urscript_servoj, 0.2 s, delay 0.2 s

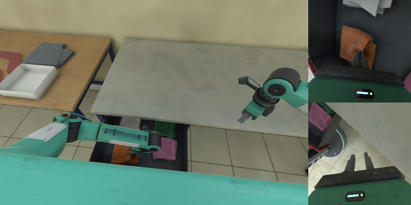R joints 44 67 -50 125 75 -96 3, 446 -342 964, 0 0 -100, 75 -66 0, 29. L joints 42 21 -101 95 42 -109 92, 342 155 667, -6 60 -79, 6 -79 -61, 4. Torso joints 689. Base. Head 6 54. Camera 127 5 1470, 58 6 -81, 10 -100 0
servoj([0.7715, 1.1777, -0.8712, 2.1862, 1.3038, -1.6840, 0.0442]) # right
rq_move(188) # right
servoj([0.7412, 0.3683, -1.7574, 1.6661, 0.7388, -1.8962, 1.6117]) # left
rq_move(246) # left
set_torso([0.689])
set_base([0.000, 0.000, 0.0000])
set_head([0.0976, 0.9471])

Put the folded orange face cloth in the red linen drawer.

servoj([0.7702, 1.1777, -0.8718, 2.1853, 1.3027, -1.6824, 0.0435]) # right
servoj([0.7456, 0.3613, -1.7708, 1.6616, 0.7448, -1.8919, 1.6231]) # left
rq_move(251) # left
